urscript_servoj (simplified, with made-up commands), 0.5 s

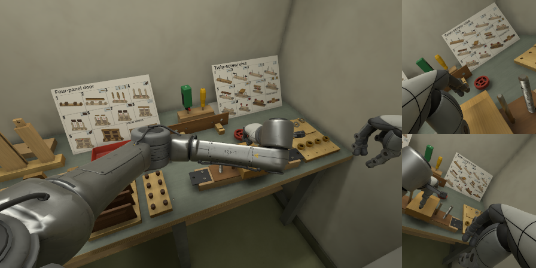R joints 57 77 -47 135 65 -71 54, 574 -241 1119, 0 1 -100, 94 35 0, 21, tips 15 32 135, 25 69 136, 6 69 135, -11 44 71. L joints 62 21 -70 93 22 -103 113, 700 16 945, 16 -2 -99, -80 -59 -12, 104, tips 9 10 133, 26 -112 135, 7 -113 135, -11 -43 74. Torso joints 769. Base. Head 20 41. Camera 135 27 1475, 70 26 -66, 34 -94 0
right: servoj([0.9938, 1.3397, -0.8261, 2.3529, 1.1298, -1.2354, 0.9361])
right: rq_move(204)
right: set_thumb([0.015, 0.032, 0.135])
right: set_index([0.025, 0.069, 0.136])
right: set_middle([0.006, 0.069, 0.135])
right: set_ring([-0.011, 0.044, 0.071])
left: servoj([1.0813, 0.3691, -1.2227, 1.6175, 0.3830, -1.7940, 1.9710])
left: rq_move(0)
left: set_thumb([0.009, 0.010, 0.133])
left: set_index([0.026, -0.112, 0.135])
left: set_middle([0.007, -0.113, 0.135])
left: set_ring([-0.011, -0.043, 0.074])
set_torso([0.769])
set_base([0.000, 0.000, 0.0000])
set_head([0.3498, 0.7186])

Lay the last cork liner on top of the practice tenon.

right: servoj([0.9958, 1.3396, -0.8256, 2.3531, 1.1315, -1.2370, 0.9365])
right: set_thumb([0.016, 0.032, 0.134])
right: set_index([0.025, 0.070, 0.136])
left: servoj([1.1215, 0.4165, -1.1431, 1.7068, 0.4379, -1.8917, 1.9237])
left: rq_move(73)
left: set_thumb([0.012, -0.006, 0.134])
left: set_index([0.026, -0.093, 0.136])
left: set_middle([0.007, -0.094, 0.135])
left: set_ring([-0.010, -0.043, 0.072])
set_base([0.000, 0.000, -0.0003])
set_head([0.3469, 0.7191])
